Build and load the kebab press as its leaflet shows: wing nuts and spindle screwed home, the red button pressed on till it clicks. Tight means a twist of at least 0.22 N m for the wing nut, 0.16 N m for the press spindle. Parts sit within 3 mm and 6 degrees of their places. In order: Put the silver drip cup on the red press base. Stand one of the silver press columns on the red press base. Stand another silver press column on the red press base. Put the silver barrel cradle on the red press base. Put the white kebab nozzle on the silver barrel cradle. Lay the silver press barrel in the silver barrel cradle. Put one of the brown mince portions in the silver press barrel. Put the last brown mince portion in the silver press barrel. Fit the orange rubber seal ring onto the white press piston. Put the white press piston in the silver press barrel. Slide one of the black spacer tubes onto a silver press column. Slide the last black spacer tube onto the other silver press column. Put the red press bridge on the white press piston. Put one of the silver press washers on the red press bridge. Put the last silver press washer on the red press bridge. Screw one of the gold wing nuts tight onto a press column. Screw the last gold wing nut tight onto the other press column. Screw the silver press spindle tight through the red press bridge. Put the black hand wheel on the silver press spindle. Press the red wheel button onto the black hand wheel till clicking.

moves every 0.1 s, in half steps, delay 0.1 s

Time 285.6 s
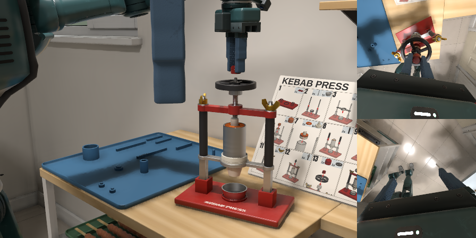C514 R497512334500600500503500400110e435456292 L530527470499600500541500409021e472484516

hold
L500502500
L499506501
L500510503
L500510503
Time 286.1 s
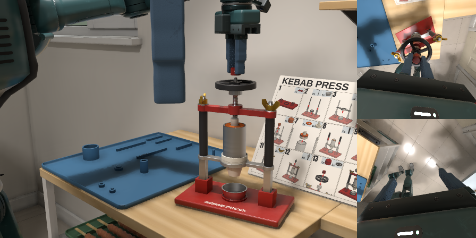C514 R497512333500600500503500400110e435456292 L530529471499600500541500409021e472485516

L500510500
L500512500
L500512500
L500510500
